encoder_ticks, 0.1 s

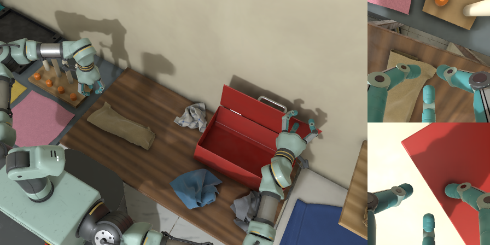R joints 132 77 -124 89 55 -16 -69, 644 -556 349, 100 -1 -4, -1 87 -50, 50, tips 0 -33 146, 28 18 147, -28 16 146. L joints 103 44 -92 103 -119 117 70, 488 225 115, 0 0 -100, 65 76 0, 26, tips 0 21 147, 18 -10 147, -19 -10 147. Torso joints 238. Base. Camera -85 -412 1232, 49 18 -85, 49 -87 10
3547,2930,642,3060,2672,1866,1260,50,0,-33,146,28,18,147,-28,16,146,3215,2547,1005,3218,696,3375,2843,26,0,21,147,18,-10,147,-19,-10,147,238,0,0,2048

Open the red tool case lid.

3532,2889,637,3010,2681,1893,1257,49,0,-32,147,27,17,147,-29,16,146,3215,2547,1005,3219,696,3375,2843,26,0,21,147,19,-10,147,-19,-11,147,238,0,0,2048
